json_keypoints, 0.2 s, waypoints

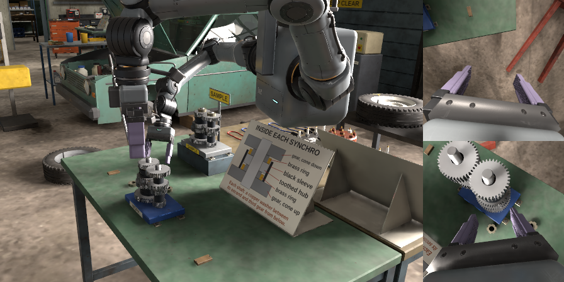R 401 -289 145, 22 46 -86, 90 -43 0, 71. L 500 343 446, 0 0 -100, 0 100 0, 94. Base. Camera 529 1131 732, -22 -92 -34, -97 22 1
{"right": {"points": [375.1, -344.3, 248.2, 360.0, -269.5, 145.0, 442.7, -308.4, 145.1]}, "left": {"points": [499.8, 343.3, 566.3, 499.8, 400.1, 446.3, 499.8, 286.1, 446.4]}, "base": [0.0, 0.0, 0.000]}

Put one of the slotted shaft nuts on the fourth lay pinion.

{"right": {"points": [343.9, -350.7, 212.9, 348.7, -278.8, 110.1, 409.6, -320.4, 110.2]}, "left": {"points": [499.7, 343.1, 566.3, 499.7, 400.1, 446.3, 499.7, 286.1, 446.3]}, "base": [-0.2, 0.0, 0.000]}
